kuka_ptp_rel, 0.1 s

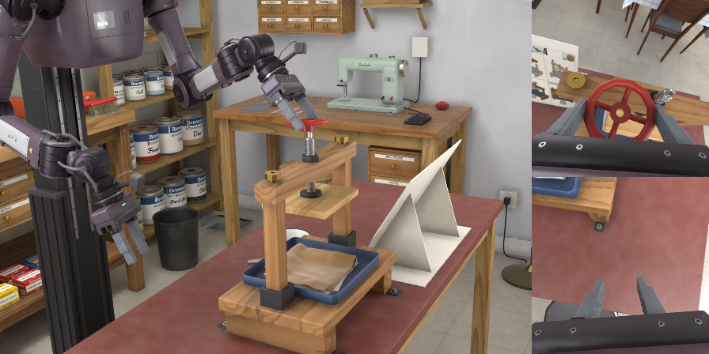R joints -27 4 13 109 -33 -56 10, 376 -259 905, 38 9 -92, 23 -97 0, 46. L joints 19 3 -28 99 20 -76 17, 618 70 1135, 64 -6 -76, 8 -99 15, 92. Torso joints 941. Base. Camera 1296 -1240 1476, -49 82 -30, 86 51 -4

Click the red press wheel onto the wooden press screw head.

L: PTP_REL {A1 4.84, A2 -1.37, A3 -2.24, A4 -4.02, A5 0.03, A6 -2.53, A7 0.40}
L: GRIP(81.9)
